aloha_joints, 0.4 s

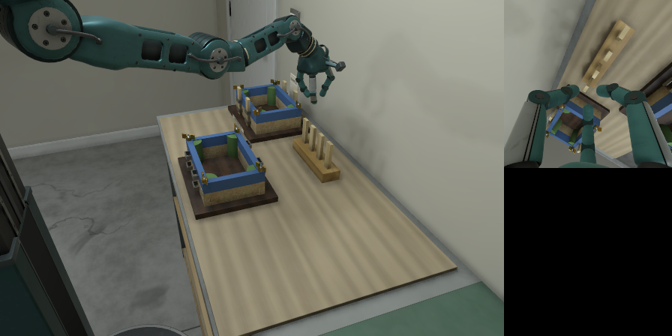R joints -24 63 37 -19 -51 -148, 729 262 246, 20 12 -97, -98 2 -20, 32, tips 0 -25 153, 21 12 152, -21 12 152. Torso joints 787. Base. Camera 202 -697 709, 26 79 -56, 95 -32 -2
[-0.417, 1.099, 0.642, -0.325, -0.889, -2.580, 0.22, 0.000, -0.025, 0.153, 0.021, 0.012, 0.152, -0.021, 0.012, 0.152, 0.787, 0.000, 0.000, 0.000]

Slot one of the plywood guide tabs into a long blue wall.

[-0.418, 1.097, 0.663, -0.320, -0.908, -2.588, 0.22, 0.000, -0.025, 0.153, 0.021, 0.013, 0.152, -0.021, 0.012, 0.153, 0.752, 0.000, 0.000, 0.000]
